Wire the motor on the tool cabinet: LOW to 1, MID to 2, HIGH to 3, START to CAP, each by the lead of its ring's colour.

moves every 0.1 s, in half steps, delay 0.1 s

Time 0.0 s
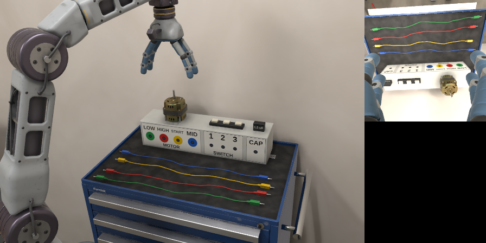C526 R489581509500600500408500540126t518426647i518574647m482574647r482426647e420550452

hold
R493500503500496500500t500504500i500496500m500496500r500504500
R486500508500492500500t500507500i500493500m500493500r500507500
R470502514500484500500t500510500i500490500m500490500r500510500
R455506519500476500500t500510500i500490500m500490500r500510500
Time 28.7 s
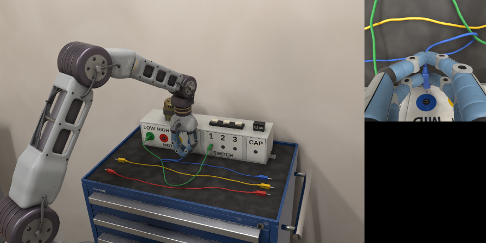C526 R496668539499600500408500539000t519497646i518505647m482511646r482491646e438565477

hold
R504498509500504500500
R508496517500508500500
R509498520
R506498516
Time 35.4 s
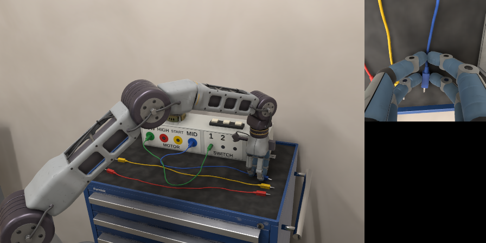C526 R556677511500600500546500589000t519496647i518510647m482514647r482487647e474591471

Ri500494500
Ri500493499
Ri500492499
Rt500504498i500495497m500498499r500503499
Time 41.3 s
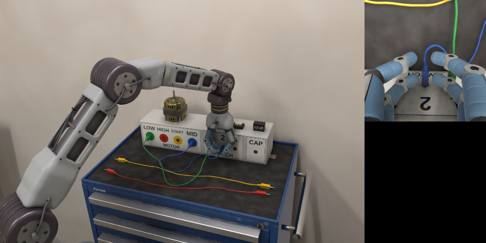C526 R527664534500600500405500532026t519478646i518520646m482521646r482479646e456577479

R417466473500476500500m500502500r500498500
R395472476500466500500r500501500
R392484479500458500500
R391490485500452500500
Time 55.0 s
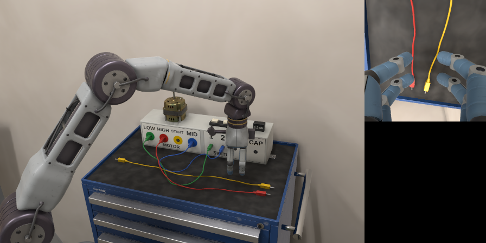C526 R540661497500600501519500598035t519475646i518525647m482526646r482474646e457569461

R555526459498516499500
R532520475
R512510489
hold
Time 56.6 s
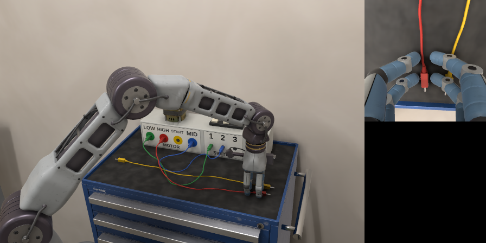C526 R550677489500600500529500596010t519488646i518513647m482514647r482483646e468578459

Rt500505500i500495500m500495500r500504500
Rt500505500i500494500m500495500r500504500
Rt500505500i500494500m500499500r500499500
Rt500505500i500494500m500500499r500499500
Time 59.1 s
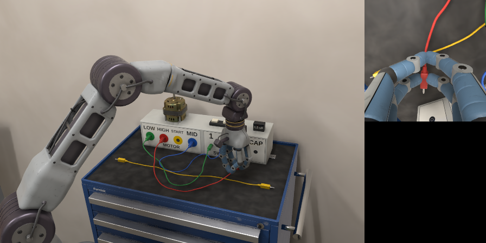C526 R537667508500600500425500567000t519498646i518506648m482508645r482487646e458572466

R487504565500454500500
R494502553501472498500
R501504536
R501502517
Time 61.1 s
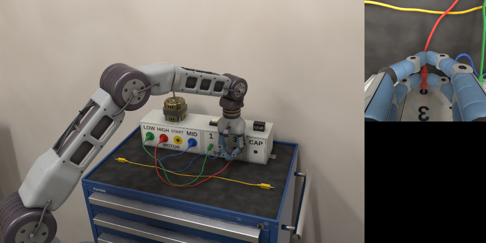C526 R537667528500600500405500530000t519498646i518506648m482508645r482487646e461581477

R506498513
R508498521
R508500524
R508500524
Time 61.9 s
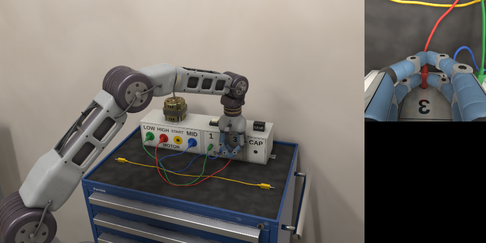C526 R538667531499600499405500531000t519498646i518506648m482508645r482488645e463583479

R501502503
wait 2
Rt500531477i500453459m500456466r500545467
R501500506t500511491i500475482m500477486r500525486
Rt500485499i500508496m500507499r500497499
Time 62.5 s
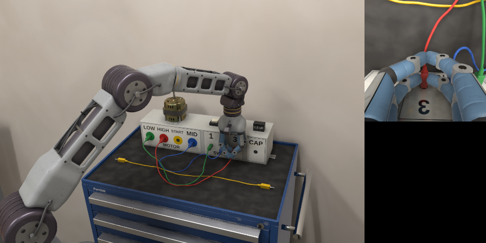C526 R538667531500600500405500531000t519497646i518506648m482509645r482487646e462583479

R500496504t499476501i500521499m500518501r500486501
R496482500t499477502m500520501r500484501
R485466490500496500500t500487501r500486501
R449462487500486500500m500506500r500495500
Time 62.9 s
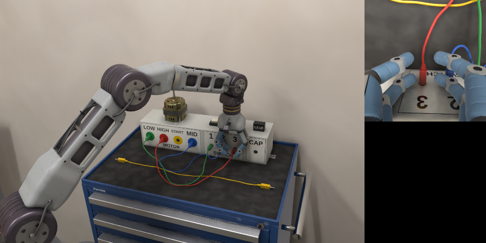C526 R536663530500600500404500529036t518473646i518525647m482527646r482473646e461580478

R413466492500474500500m500500501
R390474501500464500500t500501500m500499500r500502500
R387484506499458502500
R386490511499454502500
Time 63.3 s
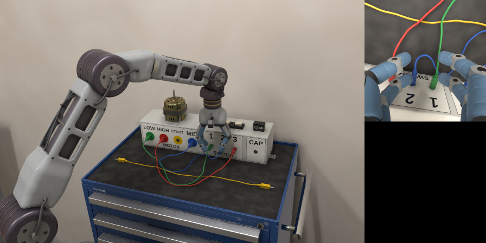C526 R518658530500600500400500509038t519473646i518527647m482527647r482472646e449570474

R390494513500450500500
R392498517500448500500
R394500518501446503500
R393504520501446503500
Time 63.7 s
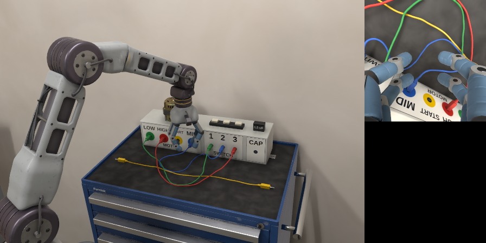C526 R494657533501600500404501472037t519473646i518527647m482527646r482473646e434560470

R393504520499446502500
R391506523500448500500
R391510526502450501500
R390514525499452502500
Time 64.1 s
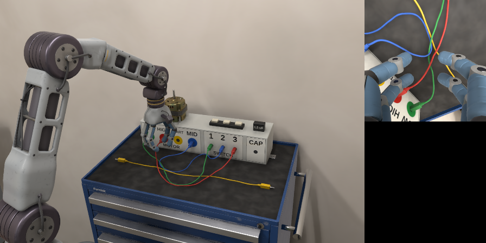C526 R468659538501600500425501434037t519473646i518527647m482527646r482473646e420554468

R390518525499456502500
R393522522502464501500
R403526519502472501500
R430526513499484502500
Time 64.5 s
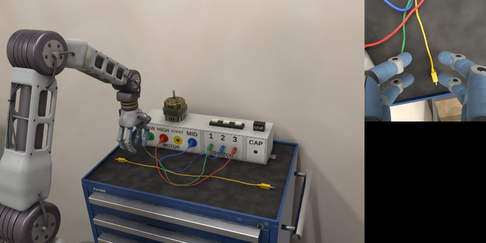C526 R446663543501600500446501416037t519473646i518527647m482527646r482473646e412553469

R458522506499494502500
R482514503
hold
hold
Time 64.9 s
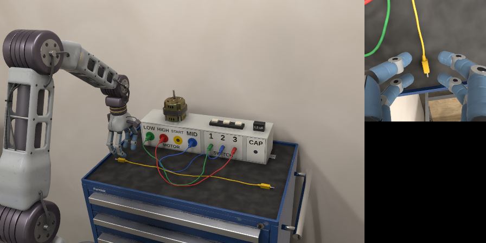C526 R440666544500600500449500414037t519474646i518527647m482527646r482473646e411553470

hold
R501518498t500503500i500496500m500497500r500503500
R499538497t500504500i500495500m500496500r500504500
R498546499t500504500i500495500m500496500r500504500
R500540500t500504500i500495500m500496500r500504500
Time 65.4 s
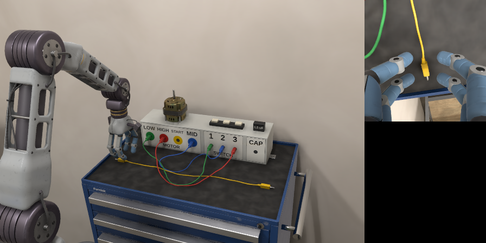C526 R440672543500600500449500414031t519477646i518523647m482524646r482476646e412554473

R500530500t500504500i500495500m500496500r500504500
R500516500t500504500i500495500m500496500r500504500
R500506500t500504500i500495500m500496500r500504500
Rt500504500i500495499m500496500r500504500
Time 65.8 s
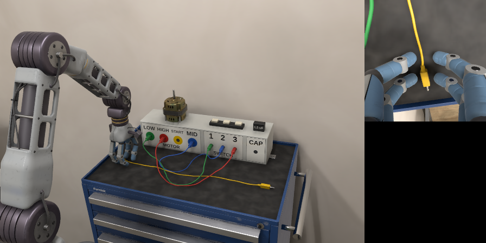C526 R440677543500600500449500414020t519481646i518518647m482520646r482480646e413556475

R500502500t500504500i500495499m500496500r500504500
Rt500504500i500495500m500496500r500504500
Rt500504500m500496500r500504500
Rt500504500i500496500m500496500r500504500
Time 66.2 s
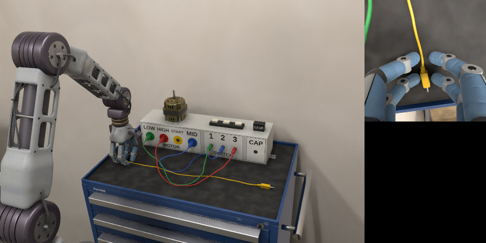C526 R440677543500600500449500414010t519487646i518512646m482515646r482485646e413556475

R500502500t500504500i500495500m500496500r500504500
Rt500504500i500495500m500496500r500505500
Rt500504500i500495500m500501500r500499500
Rt500504500i500495500m500501500r500499500
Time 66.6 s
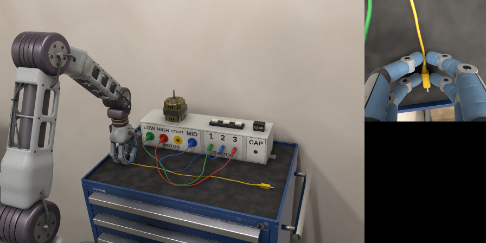C526 R440677543500600500449500414000t519491646i518507647m482513647r482488647e413556475

Rt500504500i500494500
Rt500505500
Rt500506499i500494499
Rt500509496i500487494m500489496r500511496
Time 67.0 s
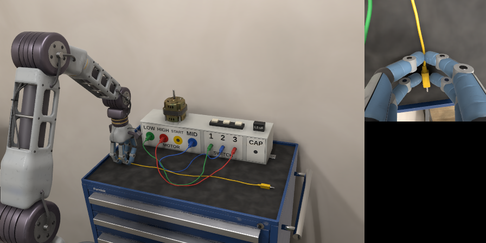C526 R440677543500600500449500414000t519492648i518506648m482514647r482486647e413556475

Rt500523486i500467478m500469483r500531483
Rt500534475i500452459m500455467r500545466
Rt500537471i500450452m500452460r500548460
R500498500t500536472m500453461r500547461
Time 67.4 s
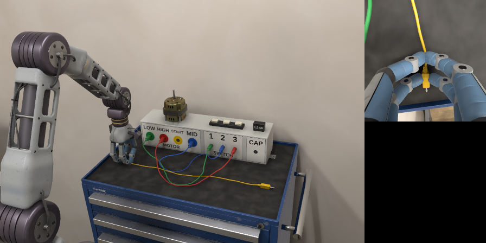C526 R440677543500600500449500414000t519495646i518505647m482511646r482490646e413556475

R500484500500504500500i500451453
R504464498500510500500
R515440495500528500500
R527426491500546500500
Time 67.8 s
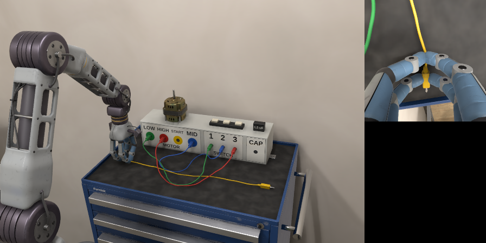C526 R440674543500600500446500416000t519496646i518505647m482511645r482490645e412555473

R542434489500562500500
R557450489500570500500
R567466491500572500500
R569478492498572499500
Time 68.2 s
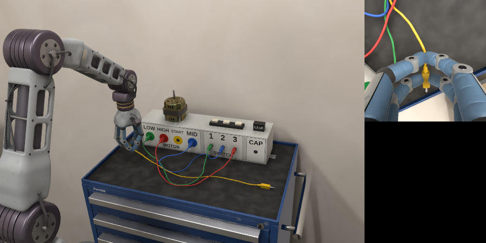C526 R449660541500600500416500446000t519496646i518505647m482511645r482490645e413552467

R569492496498574499500
R569500499498574499500
R575508505500572500500
R577516509501566498500
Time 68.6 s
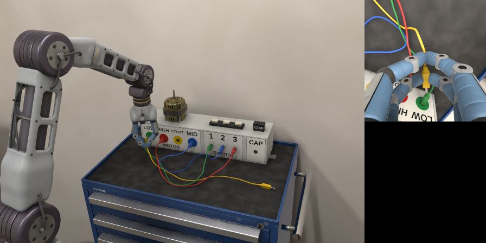C526 R463657540499600500400499497000t519496646i518505647m482511645r482490645e418554468

R575530512499552497500
R566542516498538499500
R544542516500520500500
R521532511
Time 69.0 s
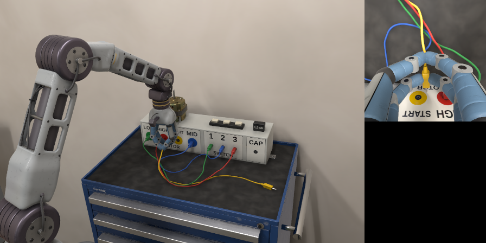C526 R479663543500600500407500537000t518496646i518505647m482511645r482490645e428560475

R506516506
hold
hold
hold
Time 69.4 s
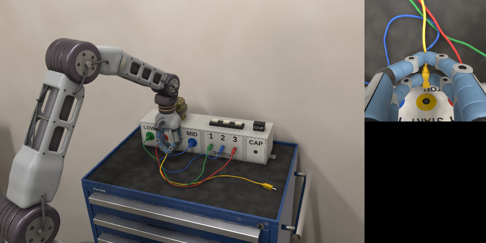C526 R482668544500600500408500539000t518496646i518505647m482511645r482490645e431562478

R506498509
R510496518
R509498520
R506498516
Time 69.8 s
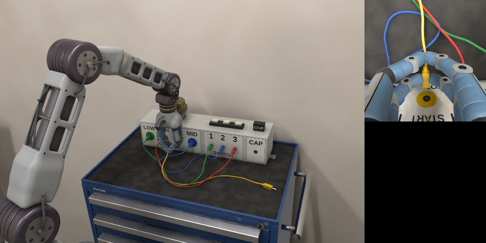C526 R483667546500600500408500539000t518496646i518505647m482511645r482490645e432563479

R507498512i500450453
R505500510
R504502509
R502500508
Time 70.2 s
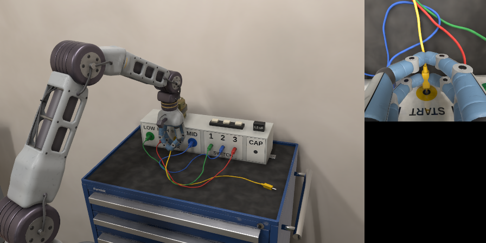C526 R484667549500600500408500539000t519496646i518505647m482511645r482490645e433565481

R501498506
hold
R502500504
hold
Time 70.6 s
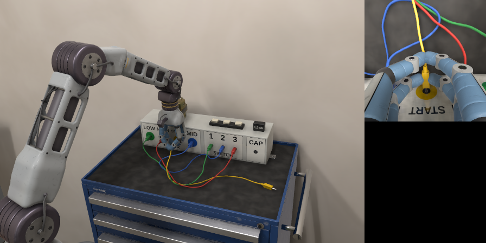C526 R485667550500600500408500539000t519496646i518505647m482511645r482490645e433565482

hold
R504500512
R508500521
R509500523
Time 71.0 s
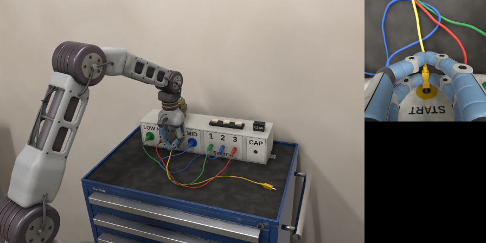C526 R485667550500600500408500539000t519496646i518505647m482511645r482490645e433565482

R509498523
R508500521
R504500512
R503502507
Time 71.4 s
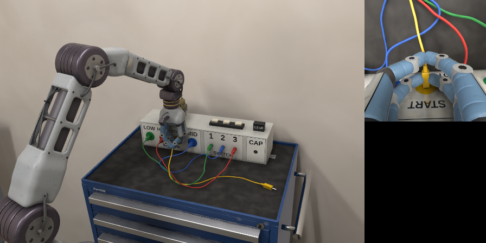C526 R486667552499600499408500539000t519496646i518505647m482511645r482490645e434567484

R502500501
R500500500
hold
hold
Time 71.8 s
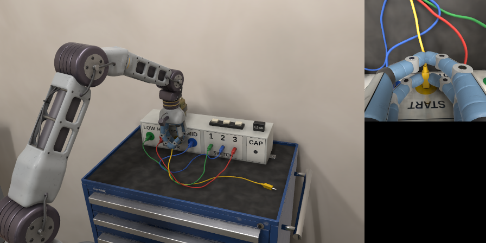C526 R486667552500600500408500539000t519496646i518505647m482511645r482490645e434566483

Rt500530477i500454460m500457467r500543467
R502500504t500512491i500476483m500476486r500524486
R502498504t500487500i500508497m500503499r500496499
R501494503t500479501i500521499m500514501r500485501
R500480496500502500500i500524501m500516501r500483501
R505466482500506500500i500517502r500485501
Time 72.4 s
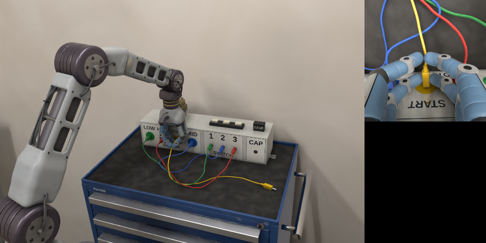C526 R486666552500600500408500539018t519481646i518515645m482518646r482482646e434566483

R527462458500520500500i500506501m500505501r500495501
R551468435500536500500
R568478427500550500500i500499500m500499500
R576484432500558500500r500501500
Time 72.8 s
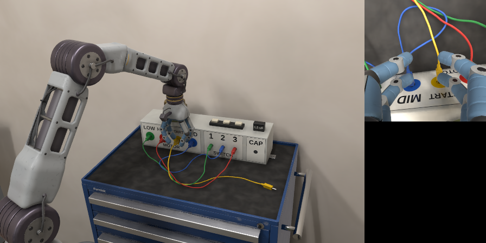C526 R493659542500600500417500556036t519475646i518526647m482527647r482474647e435563475

R579492439498564499500
R577496442498568499500
R578498445498570499500
R581500447500572500500
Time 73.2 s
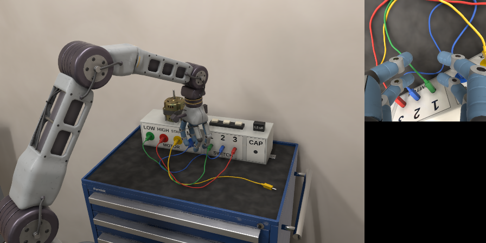C526 R508657530500600500447500585035t519475646i518526646m482526647r482474647e441564472

R582504450500572500500
R583506448498572499500
R586510450498572499500
R589510450498570499500
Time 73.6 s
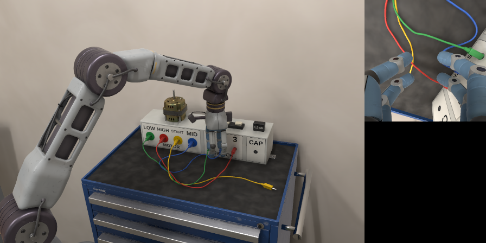C526 R527658518499600500505500600035t519475646i518526646m482526647r482474647e453570468

R591514446498564499500
R592518445499560497500
R588524447501552498500
R581528452500542500500
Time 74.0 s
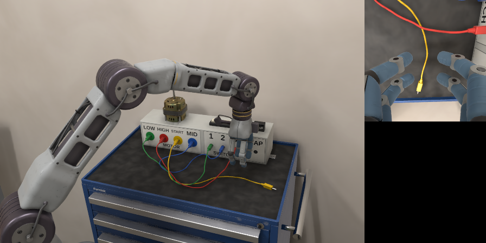C526 R545660508500600500545500589035t519475646i518526646m482526647r482474647e463576466

R559528464500524500500
R536524478
R514512490499502497500
hold
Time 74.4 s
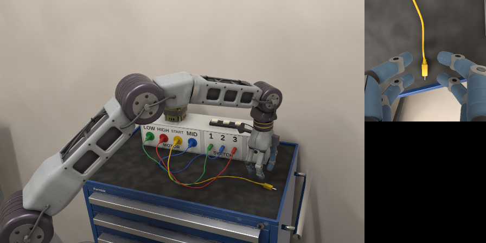C526 R558666500499600500562500578035t519475646i518526646m482526647r482474647e473585464

R500498500
hold
R500502500t500501500i500499500m500498500r500502500
R501518498t500504500i500495500m500495500r500505500
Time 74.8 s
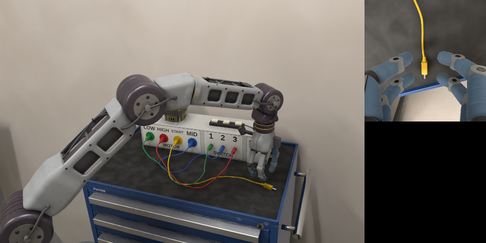C526 R558667499500600500563500578035t519475646i518526646m482526647r482474647e473585464

R501534498r500505500
R501542498t500504500i500495500m500495500r500505500
R501536498t500504500i500495500m500495500r500505500
R501528498t500504500i500495500m500495500r500505500
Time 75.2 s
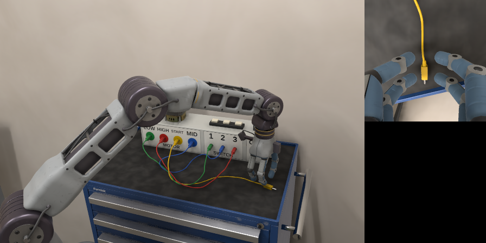C526 R559673499500600500563500578025t519479646i518520646m482520647r482480647e474587464

R500518500t500504500i500495500m500495500r500505500
Rt500504500i500495500m500495500r500506500
R500504500t500504500i500495500m500495500r500505500
Rt500504500i500495500m500495500r500506500
